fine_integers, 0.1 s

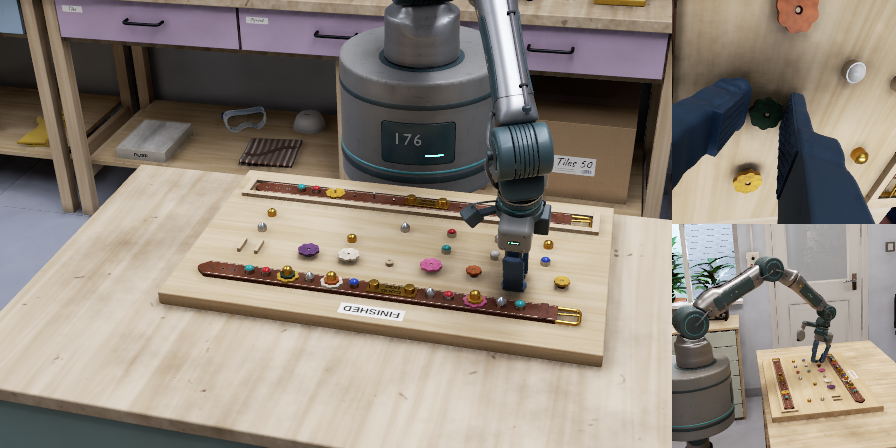R 610 173 41, -27 5 -96, -95 16 28, 25. Camera 1890 63 888, -85 -11 -51, -11 99 -3
60982,17297,4075,19038,-22471,-3162,2524

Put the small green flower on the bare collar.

60970,17289,4050,19046,-22483,-3164,1931
